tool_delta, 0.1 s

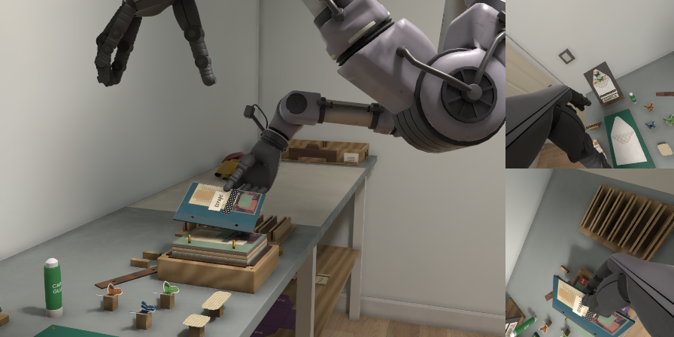R -49 259 1163, -56 36 -74, -13 85 50, 0, tips 15 41 124, 21 53 125, 5 51 125, -11 49 121, -28 48 109. L -112 14 694, 0 100 1, 100 0 -4, 96, tips 15 12 123, 26 -105 124, 5 -106 125, -16 -106 122, -40 -102 103. Base. Camera 407, 0 18 98, 100 -1 0

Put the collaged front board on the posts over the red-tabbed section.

R479513499499507516501t506537479i498478489m500490494r501495498l498500500 L500500500 B500500500
